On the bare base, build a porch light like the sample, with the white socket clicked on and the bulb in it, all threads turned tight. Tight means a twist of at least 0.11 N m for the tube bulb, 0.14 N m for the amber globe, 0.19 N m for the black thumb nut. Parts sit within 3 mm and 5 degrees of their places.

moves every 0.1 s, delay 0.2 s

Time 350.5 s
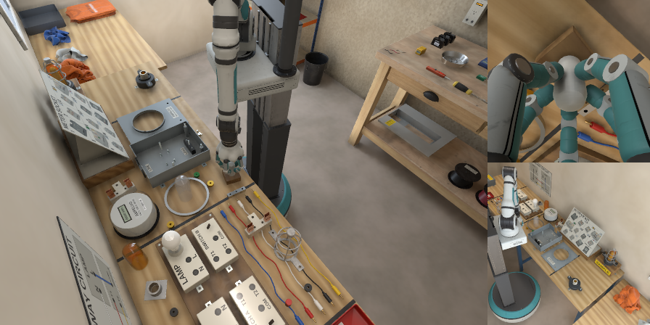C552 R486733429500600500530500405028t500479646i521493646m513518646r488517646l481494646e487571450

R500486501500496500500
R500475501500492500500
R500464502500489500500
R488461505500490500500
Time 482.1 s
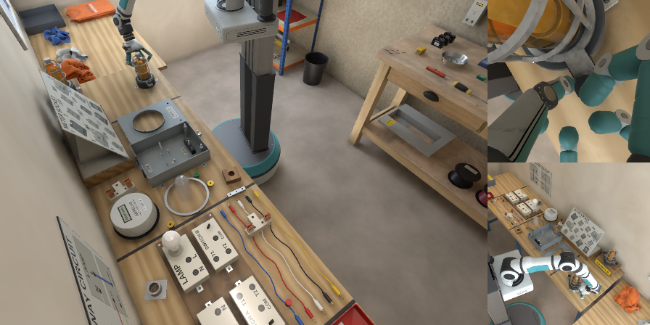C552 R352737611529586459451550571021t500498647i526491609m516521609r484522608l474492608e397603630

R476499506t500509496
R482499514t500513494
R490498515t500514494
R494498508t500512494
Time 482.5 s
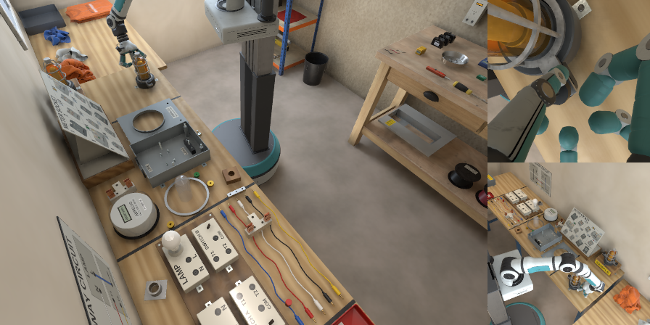C552 R343737610529586459451550571027t500490651i526491609m516521609r484522608l474492608e395610630

R497499502t500503498
R504500503t500499500
R507499506
Rt500498501
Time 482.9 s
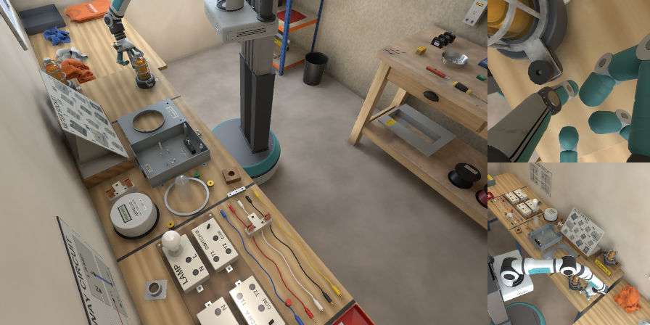C552 R340737614529586459451550571022t500503645i526491609m516521609r484522608l474492608e395611631

hold
hold
hold
hold
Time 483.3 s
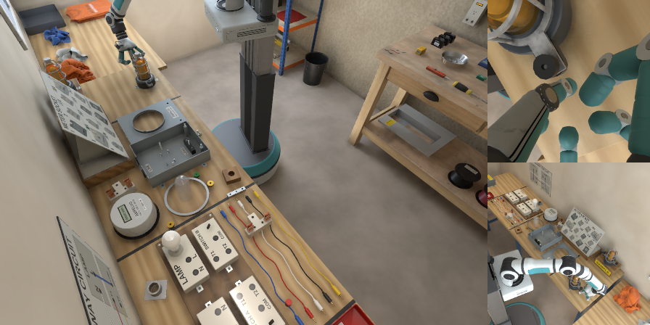C552 R342737615529586459451550571020t500500646i526491609m516521609r484522608l474492608e396610632

R509499494
R516499490
R516498492
R516499496
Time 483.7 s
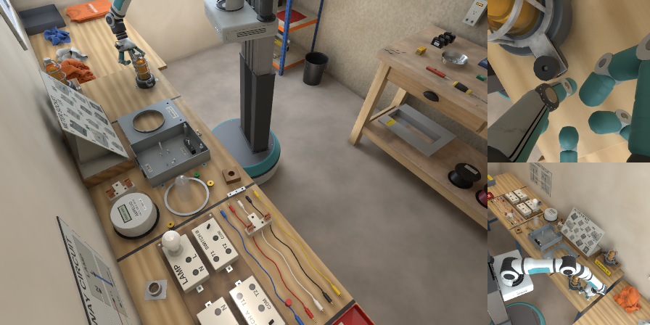C552 R343737614529586459451550571020t500500646i526491609m516521609r484522608l474492608e396609631

R519500496t500493505
R522501494t500490507
R521501488t500485509
R516500484t500482511
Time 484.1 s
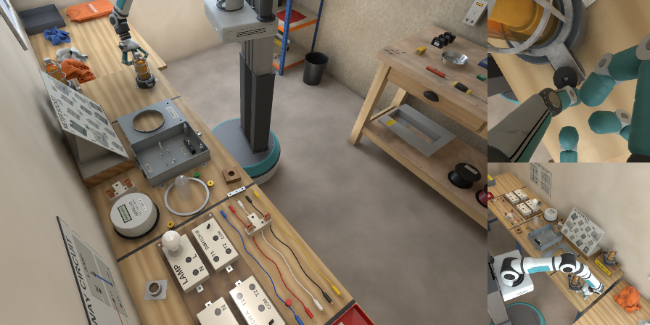C552 R348737612528587459451550571027t500511639i526491609m516521609r484522608l474492608e397604631

R508500490t500482510
R503500503t500495503
R498499510t500503499
R492499509t500505497
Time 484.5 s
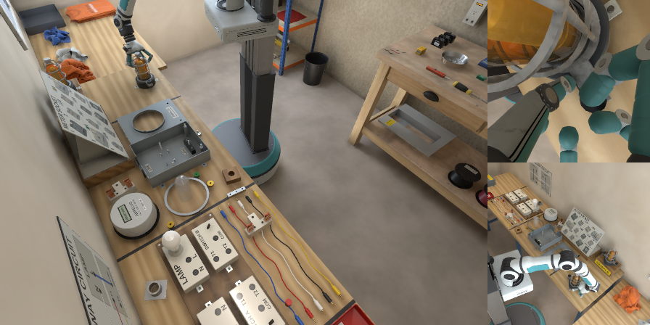C552 R355737608529587459451550571023t500495649i526491609m516521609r484522608l474492608e398601629

R486499501t500504497
R481499494
R476498495t500504498
R475498502t500507497
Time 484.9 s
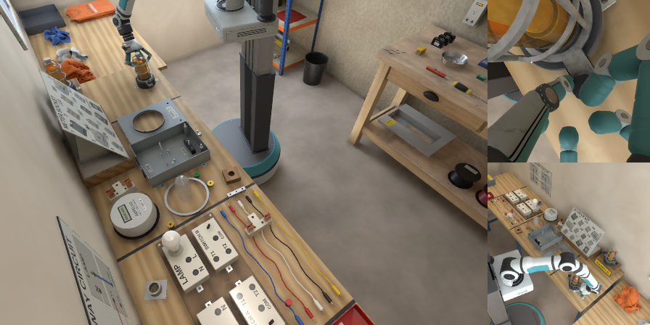C552 R352737611529586459451551571023t500496649i526491609m516521609r484522608l474492608e397604630

R480498512t500512495
R487499517t500513494
R492499512t500512494
R496499502t500505497
